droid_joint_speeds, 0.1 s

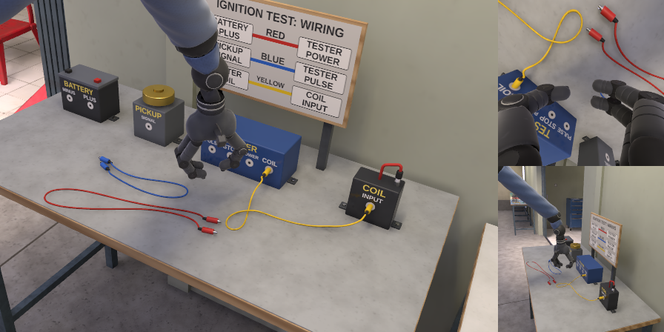R joints 22 130 -67 109 -37 18 1, 277 -917 83, 10 -8 -99, 1 100 -8, 34, tips 0 -29 158, 15 27 160, -15 27 160. Torso joints 635. Base. Camera -716 -642 778, 78 -29 -55, -30 -95 8

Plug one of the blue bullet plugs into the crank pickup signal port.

[-0.12, -0.02, 0.38, 0.36, -0.12, -0.22, 0.05, 0.78, 0.000, 0.000, 0.000, 0.000, 0.000, 0.000, 0.000, 0.000, 0.000, 0.000, 0.000, 0.000, 0.00]
